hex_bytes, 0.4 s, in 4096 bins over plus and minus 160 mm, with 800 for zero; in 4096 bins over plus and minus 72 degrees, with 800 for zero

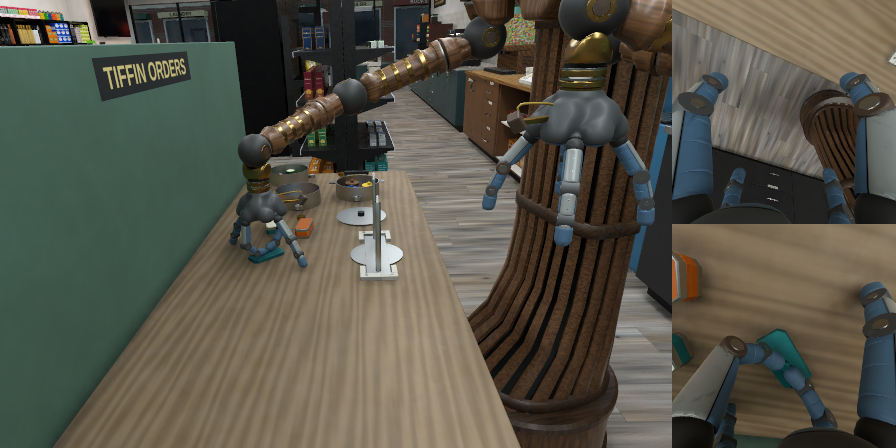R -214 527 1105, 0 100 0, -59 0 -80, 7, tips 0 -13 162, 131 0 169, 0 14 162, -131 0 169. L 344 259 665, 0 100 0, -91 0 41, 195, tips 0 110 179, 110 0 179, 0 -110 179, -110 0 179. Base. Camera 537, -2 38 93, 100 5 0

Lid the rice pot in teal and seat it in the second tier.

7F47ED6F08018007F1FFF80080080078480084A800800800887800849800800800800800800000800800800800800800800800800800800800800800800
